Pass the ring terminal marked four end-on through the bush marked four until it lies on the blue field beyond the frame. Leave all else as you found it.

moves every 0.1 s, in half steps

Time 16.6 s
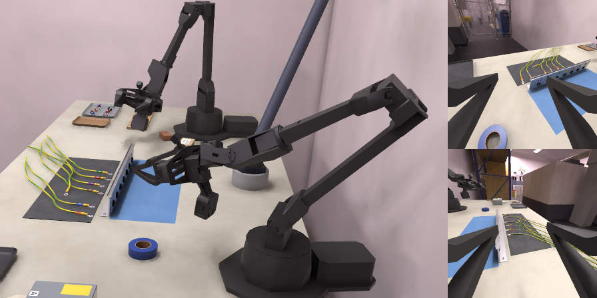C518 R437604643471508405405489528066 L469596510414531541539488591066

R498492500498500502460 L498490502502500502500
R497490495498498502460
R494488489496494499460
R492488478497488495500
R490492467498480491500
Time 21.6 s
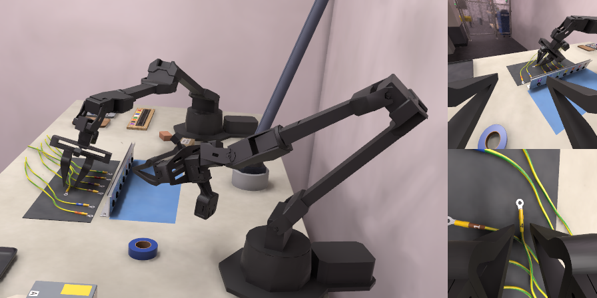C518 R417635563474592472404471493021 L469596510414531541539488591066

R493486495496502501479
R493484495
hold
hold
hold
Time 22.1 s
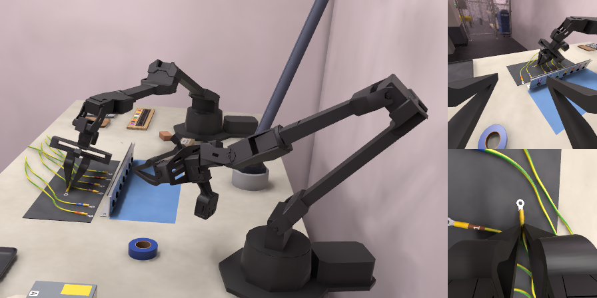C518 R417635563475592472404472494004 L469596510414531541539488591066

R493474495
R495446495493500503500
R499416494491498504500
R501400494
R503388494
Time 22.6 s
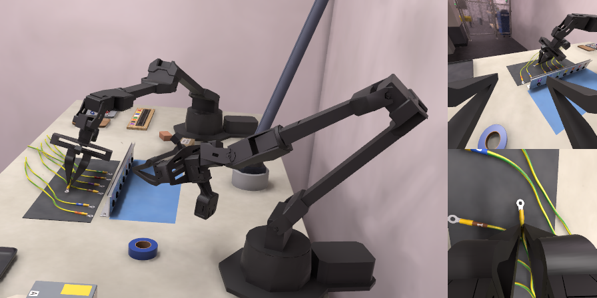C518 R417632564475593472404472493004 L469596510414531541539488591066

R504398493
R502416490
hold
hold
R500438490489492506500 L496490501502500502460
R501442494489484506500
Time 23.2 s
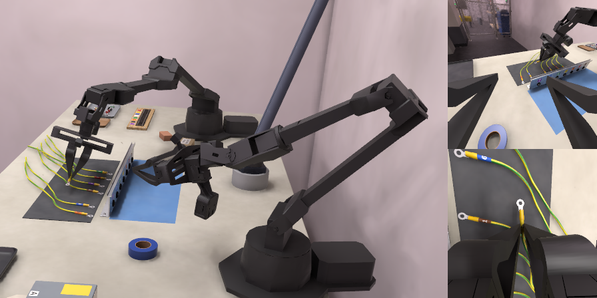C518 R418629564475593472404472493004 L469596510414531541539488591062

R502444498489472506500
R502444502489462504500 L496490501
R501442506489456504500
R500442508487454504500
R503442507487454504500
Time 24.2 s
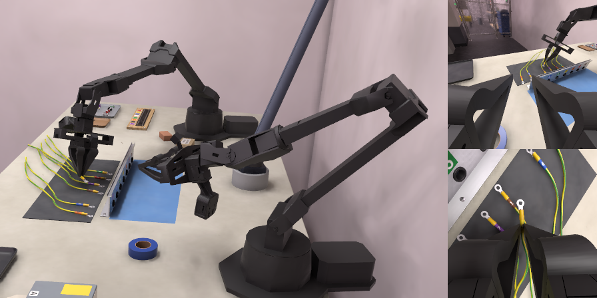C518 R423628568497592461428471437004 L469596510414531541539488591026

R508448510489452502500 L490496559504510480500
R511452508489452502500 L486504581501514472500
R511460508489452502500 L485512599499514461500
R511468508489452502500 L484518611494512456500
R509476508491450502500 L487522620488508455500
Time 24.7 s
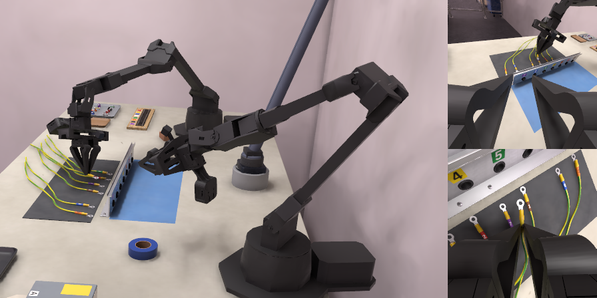C518 R426628571512591460455469416004 L467600526427549548543478588026

R508484510492450500500 L488526624486502457500
R508490512494450501500 L487532628482496456500
R509492514494452501500 L482536631479492459500
R508488512494454501500 L480540633477488463500
R511484508494458501500 L478546634476480465500
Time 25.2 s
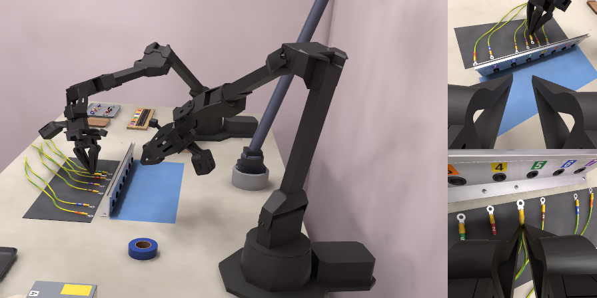C518 R428629575526590465488467406004 L465609550446575538532477592026

R515474505493468503500 L475550636478472469500
R522466502491480502500 L474554631477468473500
R525464497 L473556617478466477500
R528458493 L471554596481468480500
R527448487 L472544570487472485500
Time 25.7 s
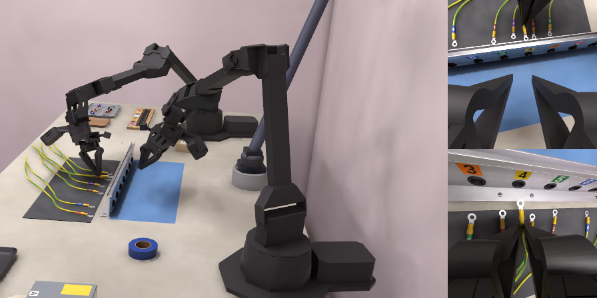C518 R432632577531590470500468405004 L461622574458590513508489599026

R523448486 L472530548492478490500
L480512529496486497500
hold
L493490513
L496486511502500502500
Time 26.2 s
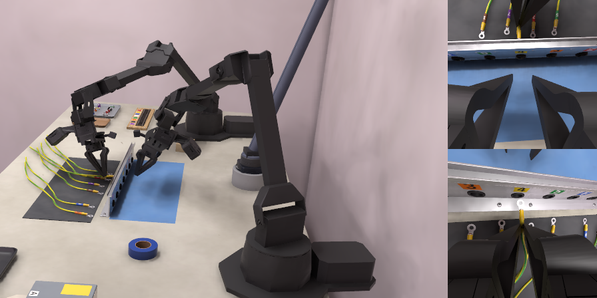C518 R435631577532590470501468405004 L458628579462592504497495600026

hold
hold
R500452492491500513500
R499452494490500520500
R504452493489500522500
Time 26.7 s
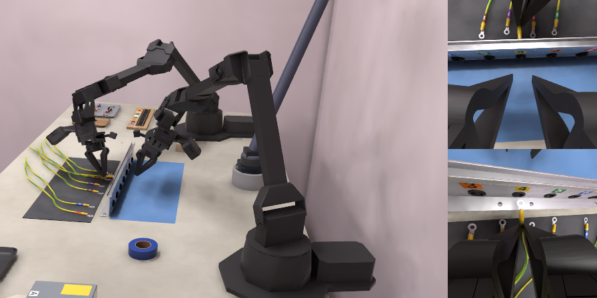C518 R435632577529591469501468405004 L457628579462592503497495600026

R505452493
hold
hold
hold
hold
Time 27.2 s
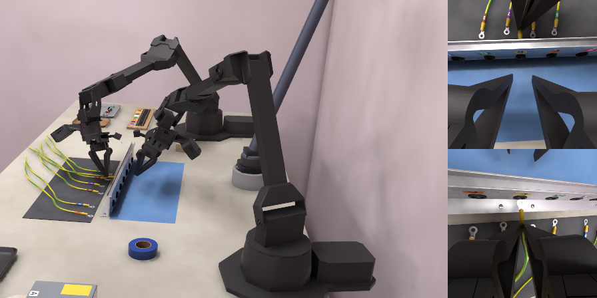C518 R436632578524592469503467406004 L457628579462592503497495600026

R500454490491500506500
R504456489
R511456488
R516456489
R520454490
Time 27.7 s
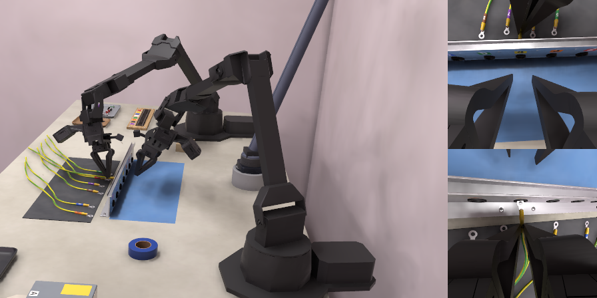C518 R438632578524592469503467406004 L457628579462592503497495600026

R524452490
R526452491
R526452491
R518452489
hold
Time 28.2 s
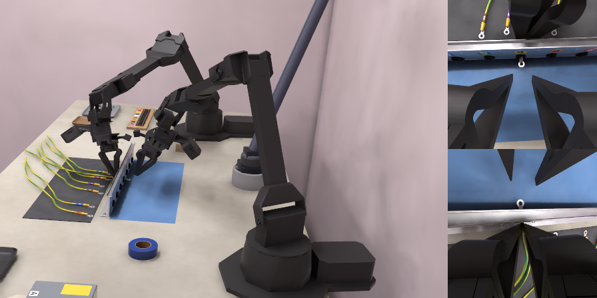C518 R442632578523592469503467406004 L457628579462592503497495600026

hold
hold
L486496509504494501500
L478508510506488501500
L473516505506482501500
L469516500504482501500
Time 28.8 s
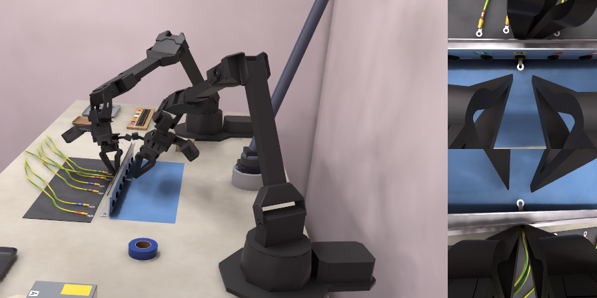C518 R443632578524592469504467406004 L456631579462593502492495600026

L467508504
L468502508504496503500
hold
hold
L488486510
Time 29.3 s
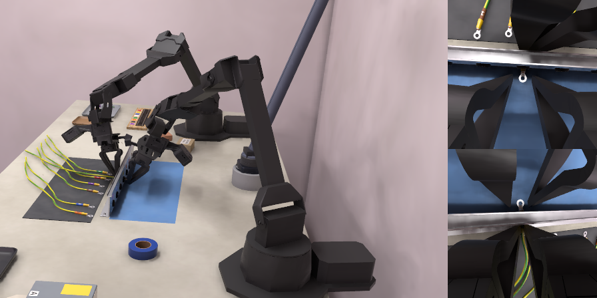C518 R443632578524592469504467406004 L452634579463593500487495599026

hold
L490484510506500503497
hold
L490484508506500503497
hold
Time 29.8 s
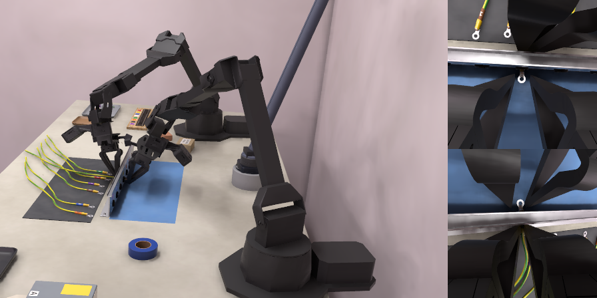C518 R443632578524592469504467406004 L452634579463593500487494599020

L492484509504500503497
hold
L493484507504500503497
hold
L493484507504500503497
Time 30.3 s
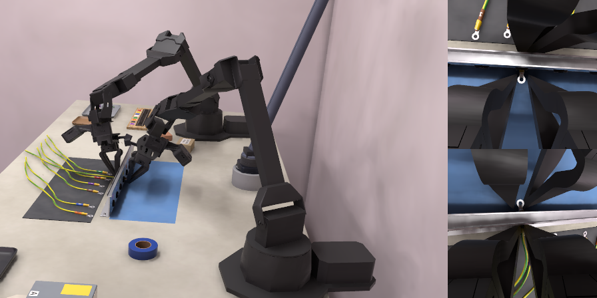C518 R443632578523592469504467406004 L452634579462593501487494599012

hold
L495484507504500503497
hold
L494484509
hold
L494484509504500503497
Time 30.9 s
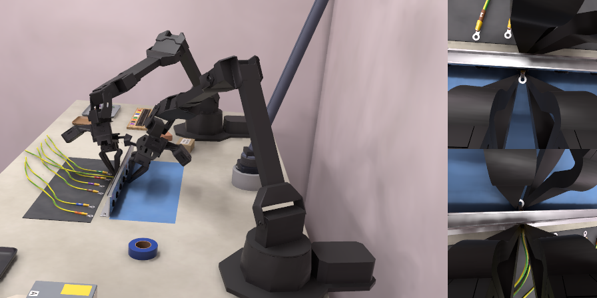C518 R443632578523592469504467406004 L452634579463593500487494599009

hold
hold
R500454490491500504518
hold
hold
hold
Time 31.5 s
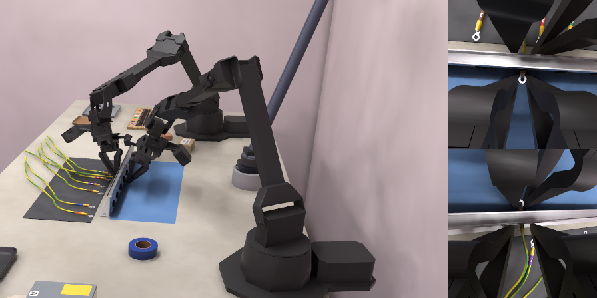C518 R443632578523592469504467406022 L452634579463593500487494599009

R494442491 L496478507506504503500
R482422497 L503468507510512502500
R474404509 L511464504516522501500
R468390528 L518458500521530498500
R464388548 L525458495523536496500
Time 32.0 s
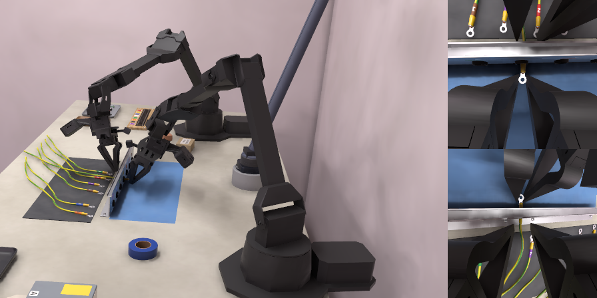C518 R441626580524592469504467406022 L454634579465593507498491600009

R469394565 L531464488524540494500
R473402574 L538470481524540494500
R476404579493500503500 L543472476524538494500
R479410573 L544474474523534496500
R485420564 L540474475521530498500
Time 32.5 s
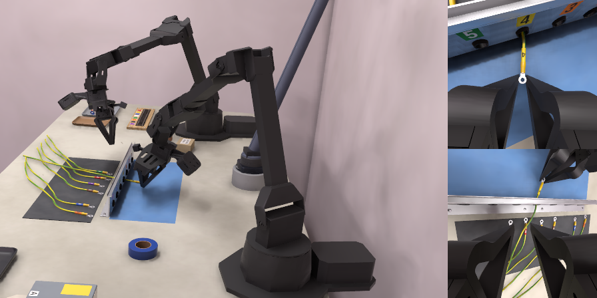C518 R436613594523592468504466406022 L463634574477594526527480594009

R491436545 L532476484516522499500
R499450524 L524478492515512499500
R502460511 L516480499510504500500
L507478504
hold
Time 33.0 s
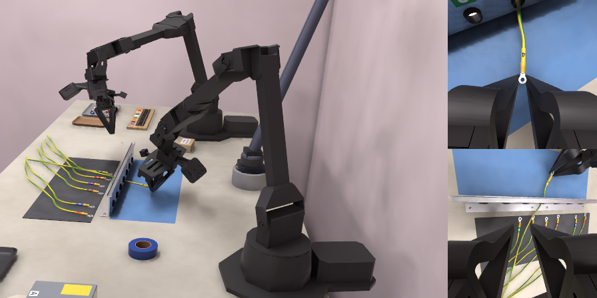C518 R435609600523592468504466406022 L469635571483593534536474590009

hold
hold
L496474507505500505519
hold
hold
hold
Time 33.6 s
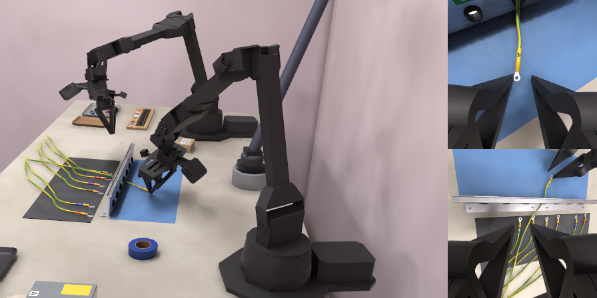C518 R435609600523592468504467406022 L469635571482593533536475590028

hold
hold
L495456507507500505500
L490424508511500506500
L489398504511500508500
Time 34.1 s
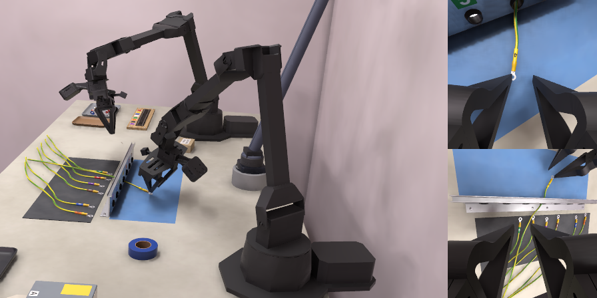C518 R435609600523592468504467406022 L469633571482592534537474589028

L487388495511498508500
L493388474507496505500
L506396448
L515406434504498503500
L519422434
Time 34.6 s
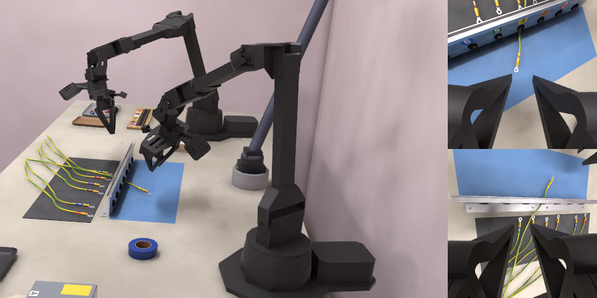C518 R435609600523592468504467406022 L470616564481591536536473589028

L516442452
L509460473504500503500
hold
hold
hold
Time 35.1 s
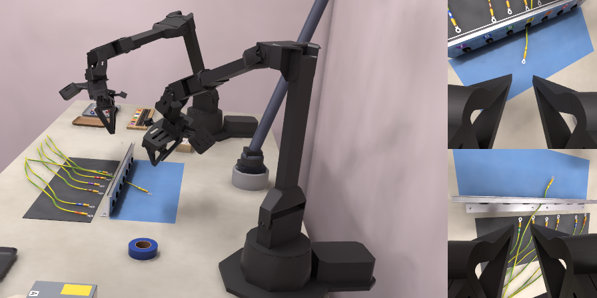C518 R435609600523592468504467406022 L472611558481592535537473589028

hold
hold
R498466498
hold
hold
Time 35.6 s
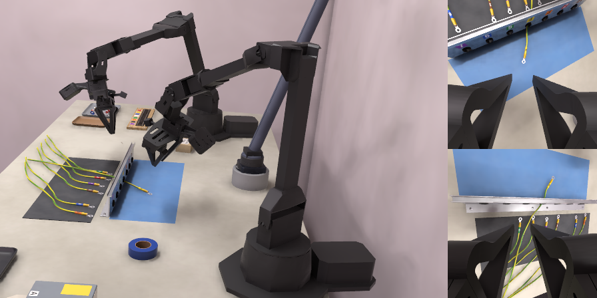C518 R435609600523592468504467406022 L472611558481592535537473589028

hold
hold
hold
hold
hold
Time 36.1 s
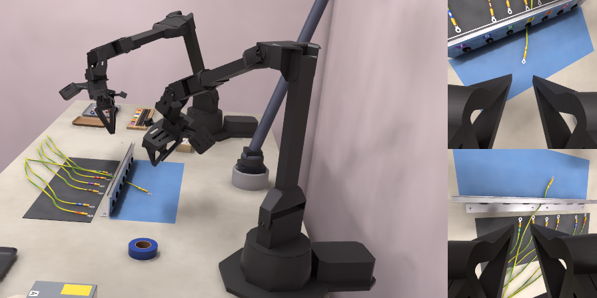C518 R435609600523592468504467406022 L472611558481592535537473589028

done
